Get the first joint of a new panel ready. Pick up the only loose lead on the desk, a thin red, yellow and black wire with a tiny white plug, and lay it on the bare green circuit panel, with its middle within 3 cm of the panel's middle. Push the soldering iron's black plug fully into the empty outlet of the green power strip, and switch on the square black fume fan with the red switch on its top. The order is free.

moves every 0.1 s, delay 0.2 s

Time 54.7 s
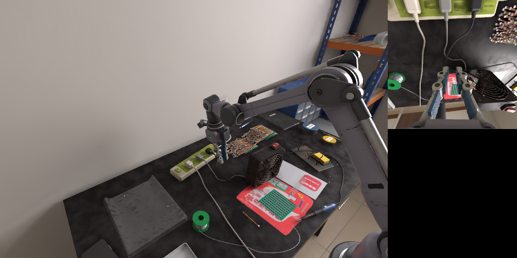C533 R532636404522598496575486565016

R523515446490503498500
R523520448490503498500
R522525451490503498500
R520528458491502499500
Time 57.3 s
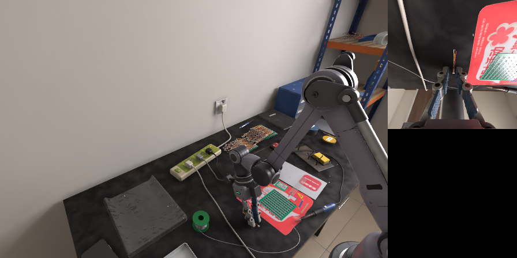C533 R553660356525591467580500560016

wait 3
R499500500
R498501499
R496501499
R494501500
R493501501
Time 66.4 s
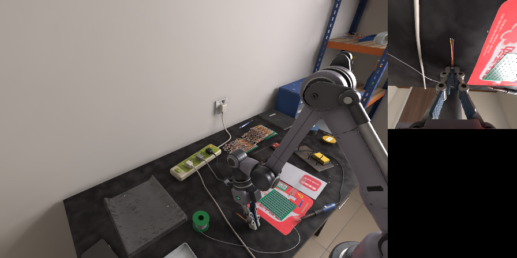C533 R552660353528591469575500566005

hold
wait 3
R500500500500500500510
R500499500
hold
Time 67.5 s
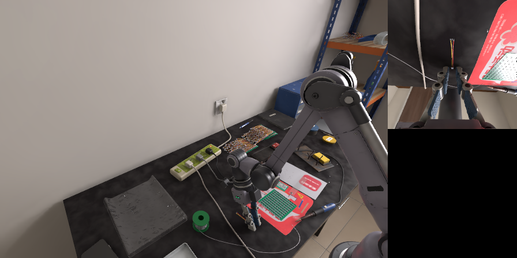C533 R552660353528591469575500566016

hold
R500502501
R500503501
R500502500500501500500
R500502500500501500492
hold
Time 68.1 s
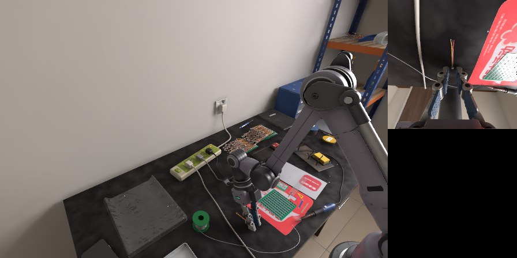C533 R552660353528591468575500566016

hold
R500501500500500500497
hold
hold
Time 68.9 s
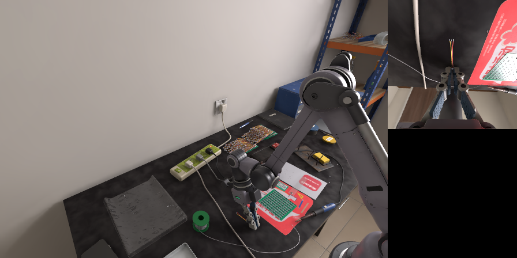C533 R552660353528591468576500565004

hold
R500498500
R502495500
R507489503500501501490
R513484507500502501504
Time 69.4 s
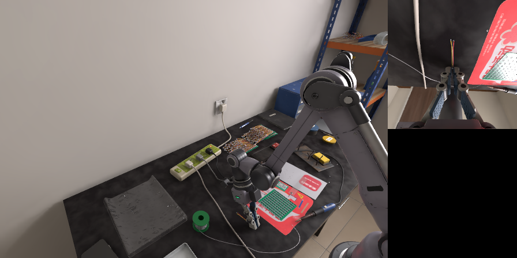C533 R552659353528591468576500565003

R521485510501503500500
R517492508501502500500
R507497503
R501500500
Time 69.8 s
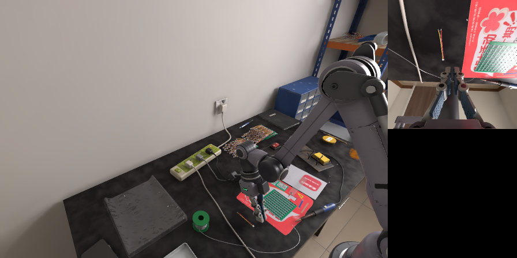C533 R559654356526591468578500563004

hold
R500500500500500500508
R497500499
R493501498500499500500
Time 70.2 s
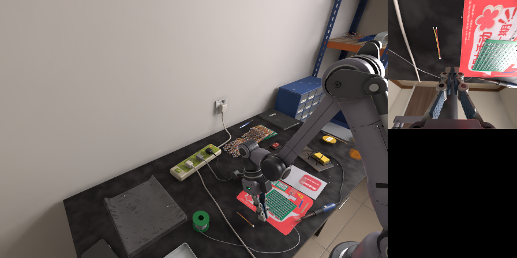C533 R560654356526591468578500563004

R488503498500497500500
R484505497500497500500
R484507496500497500500
R488508496
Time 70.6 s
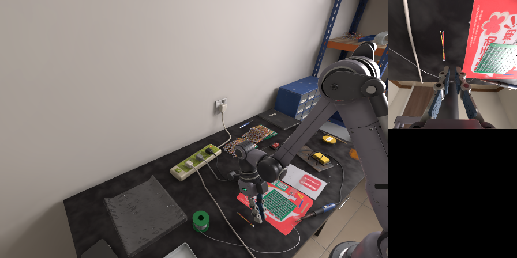C533 R556654355527591469576500565012

R493509497499499500500
R496510498
R498508499500500500500
R499505500
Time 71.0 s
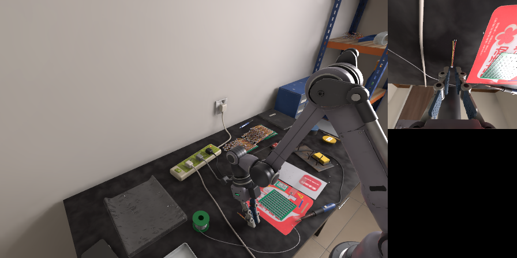C533 R552658354528591469575500567012

R497503499
R494501497
R492501496
R491501495
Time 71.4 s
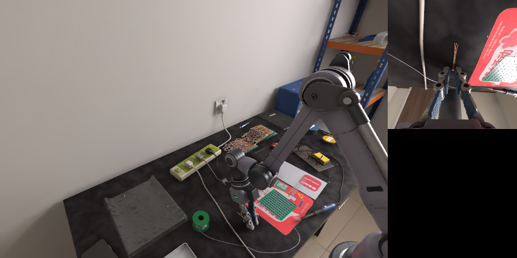C533 R551660353528591469575500567012

R490501496
R491501497
R492501501
R492501505
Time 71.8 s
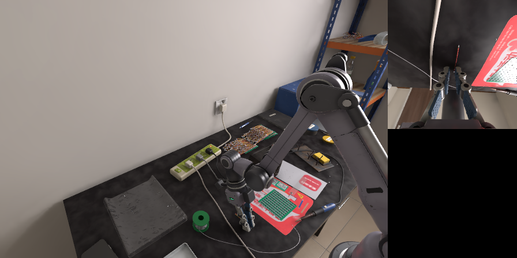C533 R547660352528591469575500567012

R493501508
R494501509
R494501508
R494501508
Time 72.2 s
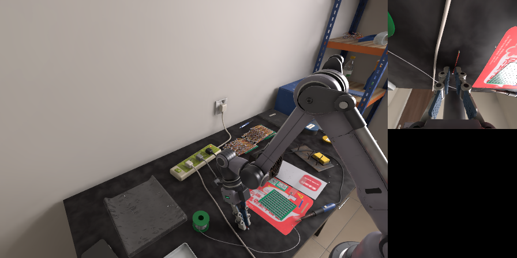C533 R544660354528591469575500567012

R493501506
R491501504
R490501502
R490501501
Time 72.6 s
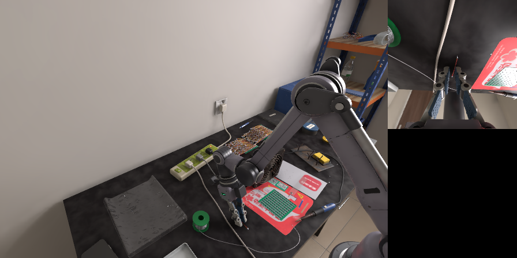C533 R541660357528591469575500567012

R491500501
R493500501
hold
R499500500
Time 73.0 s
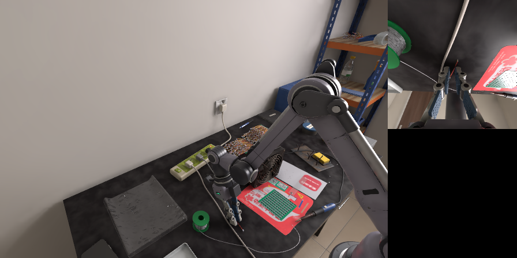C533 R537660357528591469575500567012

hold
hold
hold
hold
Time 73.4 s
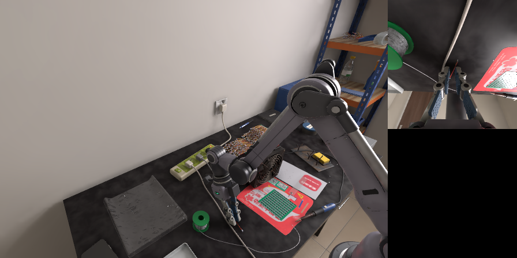C533 R537660357528591469575500567012

R502500499500502500504
R504499498500505500500
R507499496500508499500
R508498494499511499500
R508498492499512500500
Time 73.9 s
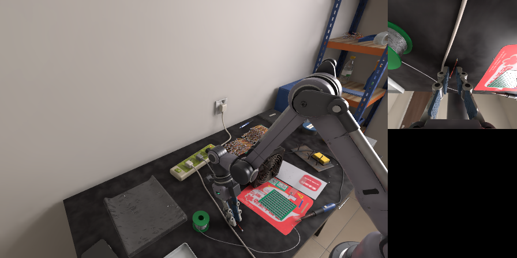C533 R537660357526591468577500564016

R507499489500512500500
R507499488500508500500
R507499489500505500500
R506500490
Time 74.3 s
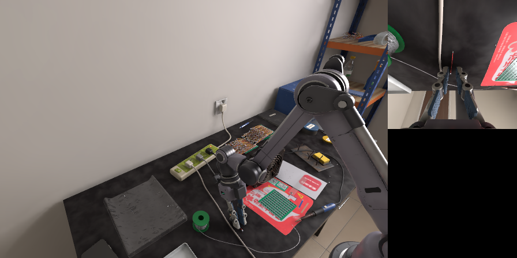C533 R541659353521591463586500550016

R505500492
R504500495
R503500499
R503500501
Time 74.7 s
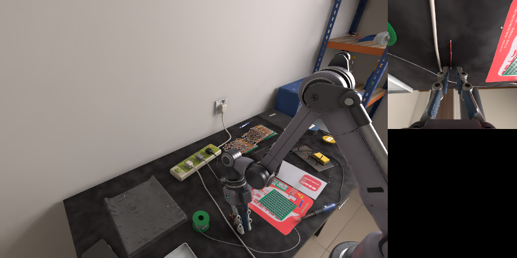C533 R543659349519591463589500546016

R503500501
R502500501
R501500501
hold
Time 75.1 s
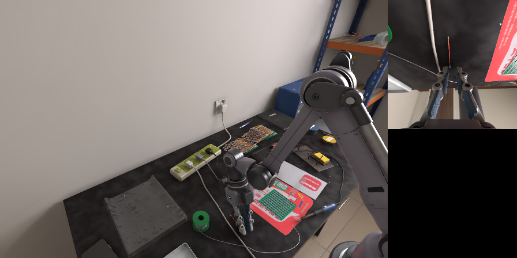C533 R545659349519591462589500546016

hold
R500501500
R499502499
hold
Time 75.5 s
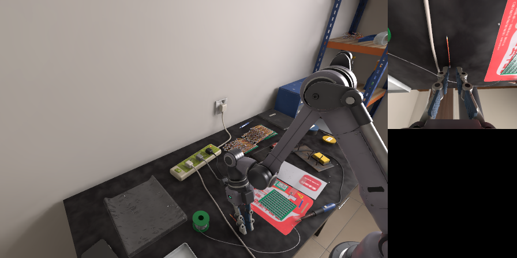C533 R545659349519591462589500546016

R500500500
R501499501
R502499501
R502498501
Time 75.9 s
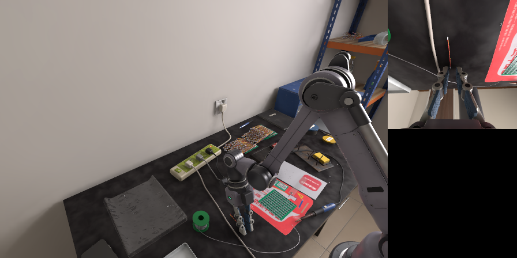C533 R545659349520591463589500546016

R502498501
R502498501
R502499501
R502499501
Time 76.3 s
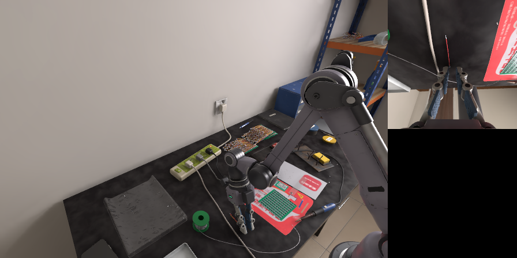C533 R545659349519591462589500546016

hold
R501499500
hold
hold
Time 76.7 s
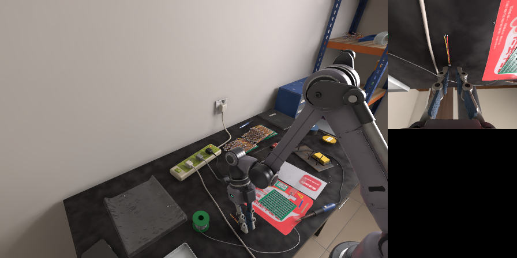C533 R546658349519591463589500546016

hold
R499500500500499500500
R497501499500496500500
R496502498500494500500
R496503498500493500500
R498504499500495500500
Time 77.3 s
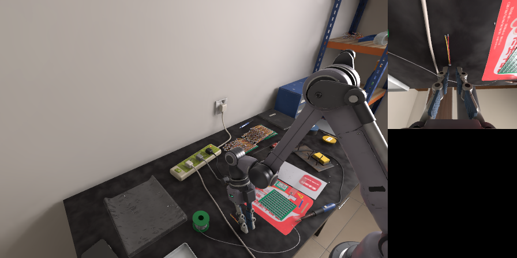C533 R546658349520591463587500549016

R499505499
R500505500500499500500
R500500500500500500500
R500500500500500500500
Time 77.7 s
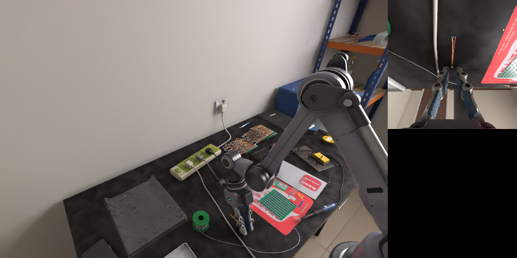C533 R545660349523591465584500555016

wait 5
R500501500
R500502500
R500503500
R500503500500500500492
hold
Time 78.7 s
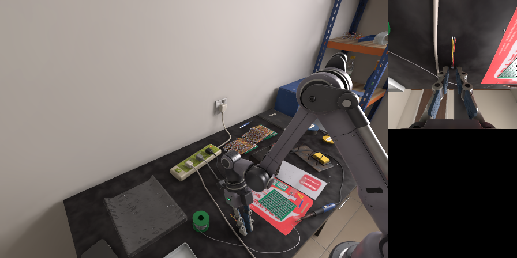C533 R545660349523591464584500555016

hold
hold
R500502500500500500497
hold
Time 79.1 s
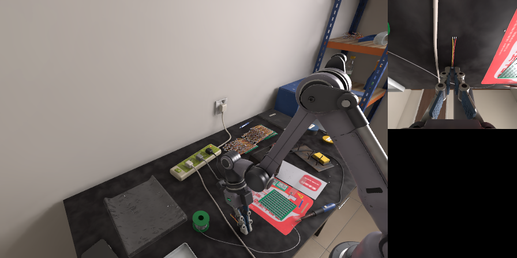C533 R545660349523590464584500555006

hold
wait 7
R500500500500500500510
R500498500
hold
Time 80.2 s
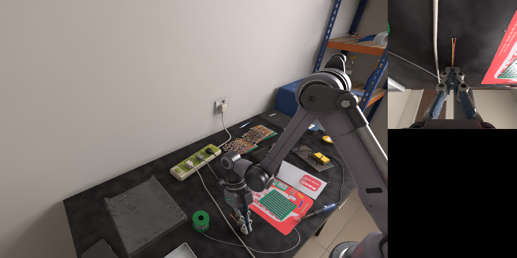C533 R545660349523590464584500555004

hold
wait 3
R500502500
R500503500
hold
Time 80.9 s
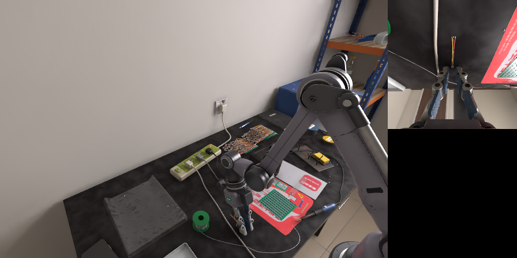C533 R545660349523590464584500555016

R500503500500500500492
hold
hold
R500502499500500500497
hold
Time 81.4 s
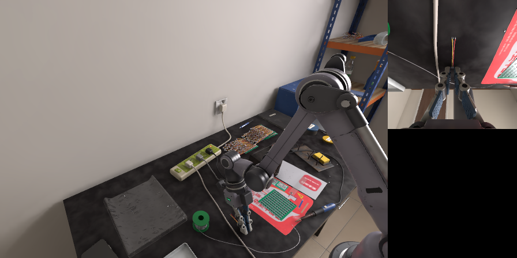C533 R545660349524590464584500555006

hold
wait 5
R500500500500500500510
R500499500
R500498500
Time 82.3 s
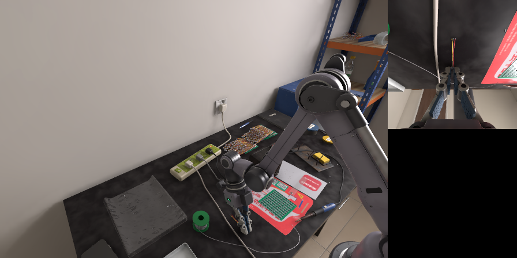C533 R545660349524590464584500555004

hold
hold
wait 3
R500502500
R500503500
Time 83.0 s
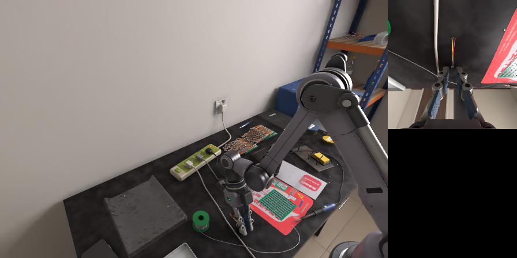C533 R545660349524590464584500555016

R500503500
R500503500500500500492
R500503500501500500492
R500503500501500501492
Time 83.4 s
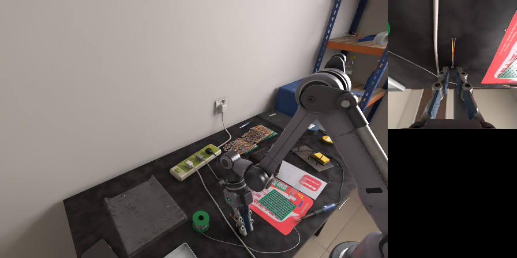C533 R545660349524590464584500555016

hold
R500502500500500500497
hold
hold
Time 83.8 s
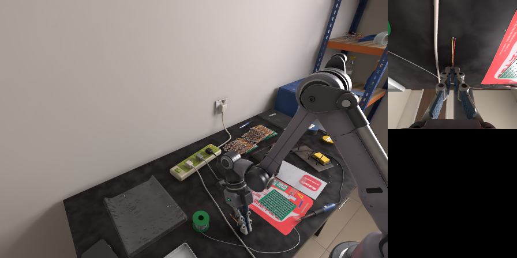C533 R545660349523591464584500555005

R500502500500500500505
hold
hold
hold
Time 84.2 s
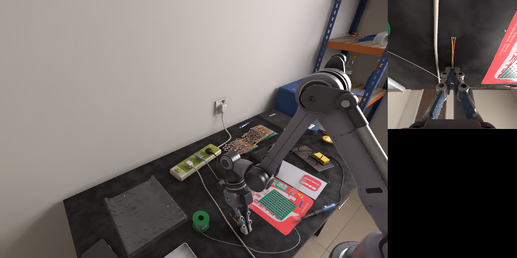C533 R545660349523590464584500555004

hold
R500499500
R501496500
R506490502
R512485506500501500500
R521484510501503501500
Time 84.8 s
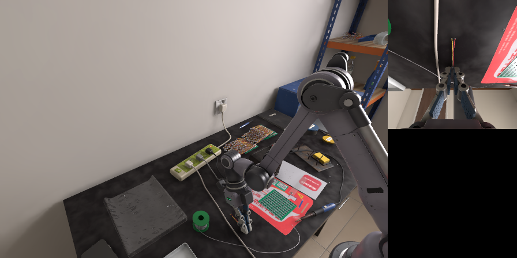C533 R545659349523590464584500555004

R528487513501504501500
R533491516501505500500
R535495517500505499500
R536498517500505500500
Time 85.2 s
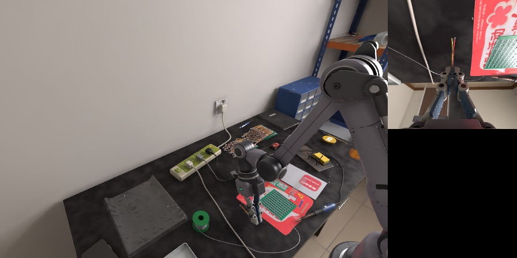C533 R555653354520591464586501551004

R536499516500505500500
R537501517501505499500
R536504516501505499500
R532508515500504499500
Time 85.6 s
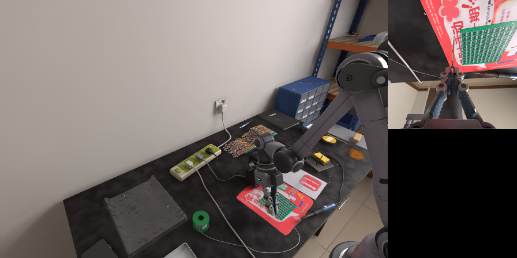C533 R570652361517591462590501544004

R527511513500503499500
R517513508500502499500
R509512504
R503508502500500500500
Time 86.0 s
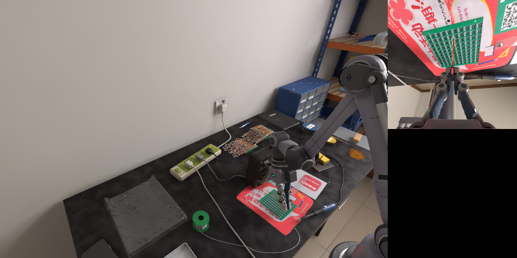C533 R583656367516591462592500538004

R500505501
hold
hold
hold
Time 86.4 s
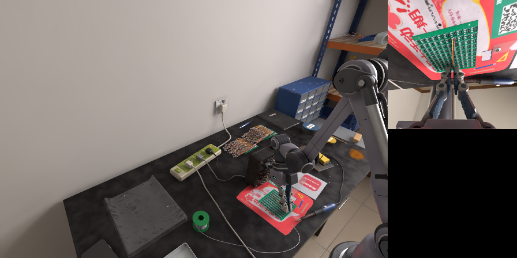C533 R585659368516591462593500538004

R500500500500501500510
R500500500500500500508
R500500500500500500500
hold
hold
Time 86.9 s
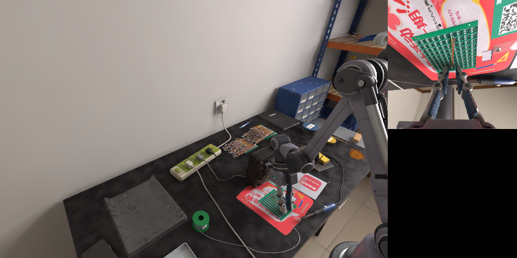C533 R585659368515591462593500538016

hold
R500495500501499500500
R500489500502497500500
R500482502504489501500
R500476505507480502500
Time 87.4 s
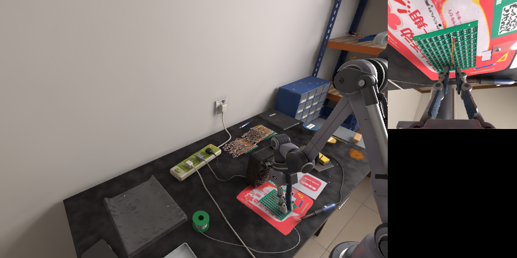C533 R585658368516591462593500538014

R499473508510471502500
R498472511512463501500
R497473513513459499500
R497474514513458497486
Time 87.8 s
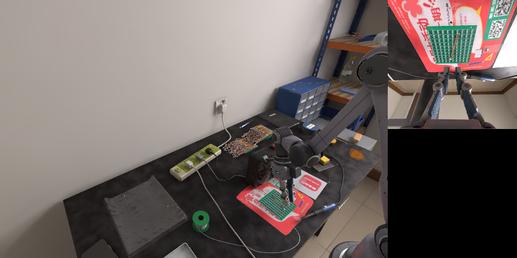C533 R584648370522595476579497562014

R497475515513457495500
R497475516512457493500
R497474517511458491500
R497474518512459488500
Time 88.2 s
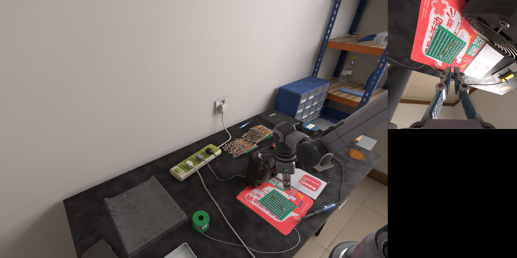C533 R583637376530595511528480594000

R497475519512460485500
R497475520512461483500
R497476522512463480500
R498478523512465478500
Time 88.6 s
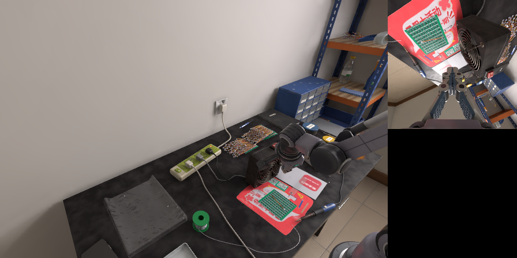C533 R582626383528585545464466587000

R499481524512468477500
R500485523510473479500
R500491519507482484500
R501496513505490490500
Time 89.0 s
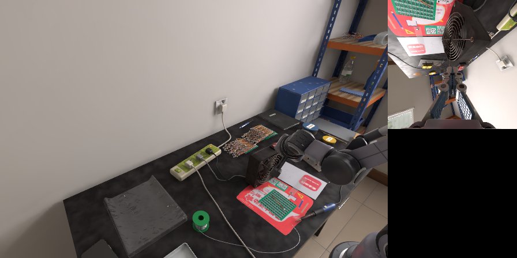C533 R581616393521566572417473549000

R501498507
R500499502501499499500
hold
hold
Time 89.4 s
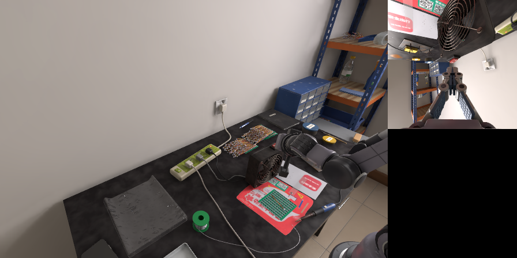C533 R581613399517557580406485531000

R502501505
R504503511
R505504519
R506505524
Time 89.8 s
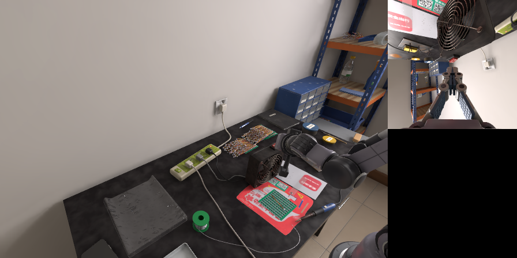C533 R581613400517557580406485531000

R506508522
R504510516
R502510509
R501509503
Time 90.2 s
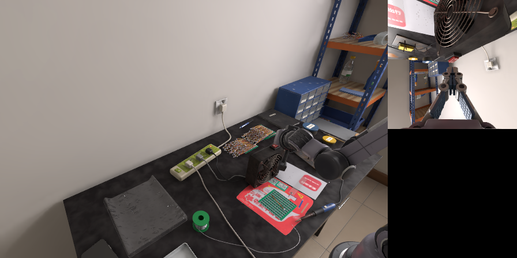C533 R584616409517557580406485531000

R500507501
R500505500
hold
hold
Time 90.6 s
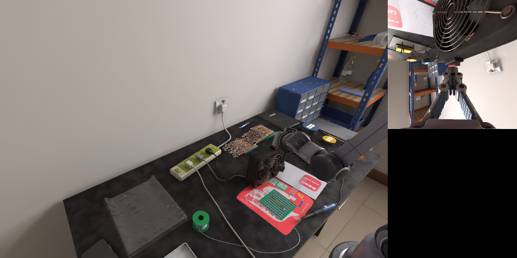C533 R584619411517557581406485531000

hold
hold
hold
hold
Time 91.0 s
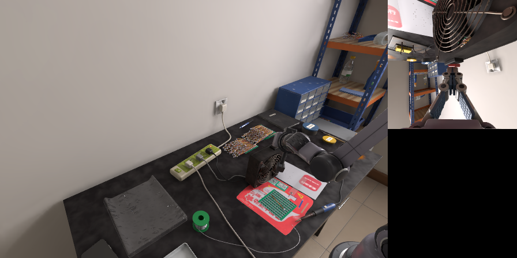C533 R584620411517556581406485530000

hold
R500497499
R499491497499500500540
R498481490499500500540
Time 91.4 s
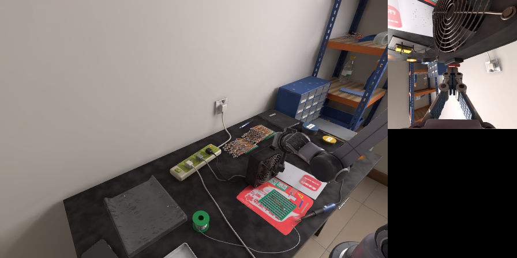C533 R584620411517556581406485530000

R496472482500500500540
R495468474501500500540
R494468470501500500534
R495475475
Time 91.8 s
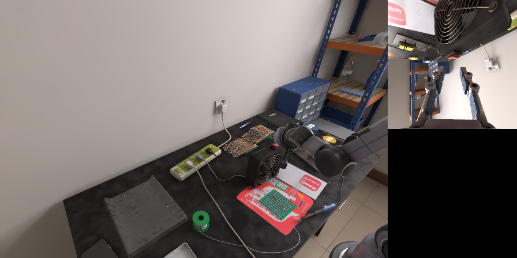C533 R583612407517558580406485531040

R497484484
R498492493
hold
hold
